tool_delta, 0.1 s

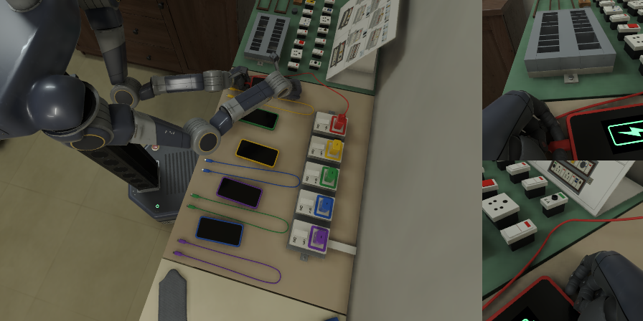R 139 917 661, -26 89 37, 95 16 27, 20, tips 16 22 105, 17 70 105, 7 44 74, -10 40 66, -21 39 59. L -1 922 693, 53 85 -3, -2 -3 -100, 0, tips 14 -37 105, 18 -58 108, 7 -45 63, -10 -42 56, -22 -42 51. Base. Camera 920, -4 93 36, 100 4 0

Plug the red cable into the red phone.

R495494516502499499485t496498502i502486495m500500500r500500500l500500500 L503503506498501500500t504498498i501503496m500501507r500501506l501501503 B500500500
